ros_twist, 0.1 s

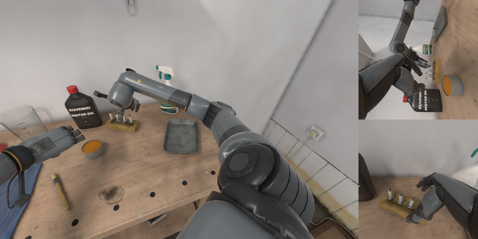R 674 -304 89, 31 16 -94, 49 -87 1, 83, tips 17 -3 123, 28 97 125, 6 97 125, -17 97 121. L 591 -69 156, 69 -39 -62, 25 92 -30, 11, tips 16 -27 124, 25 -65 125, 6 -44 75, -13 -40 66. Camera 106 -64 526, 51 -57 -65, -75 -67 0

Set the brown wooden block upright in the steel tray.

right_twist: {linear: {x: 0.034, y: 0.033, z: -0.115}, angular: {x: 0.00, y: 0.00, z: 0.00}}
right_gripper: {position: 0.079}
right_thumb: {thumb_x: 0.000, thumb_y: -0.057, thumb_z: -0.010}
right_index: {index_x: 0.000, index_y: 0.010, index_z: 0.000}
right_middle: {middle_x: 0.000, middle_y: 0.000, middle_z: 0.000}
right_ring: {ring_x: 0.000, ring_y: 0.000, ring_z: 0.000}
left_twist: {linear: {x: 0.000, y: 0.001, z: 0.000}, angular: {x: 0.00, y: 0.00, z: 0.00}}
left_gripper: {position: 0.011}
left_thumb: {thumb_x: 0.000, thumb_y: 0.000, thumb_z: 0.000}
left_index: {index_x: 0.000, index_y: 0.000, index_z: 0.000}
left_middle: {middle_x: 0.000, middle_y: 0.000, middle_z: 0.000}
left_ring: {ring_x: 0.000, ring_y: 0.000, ring_z: 0.000}
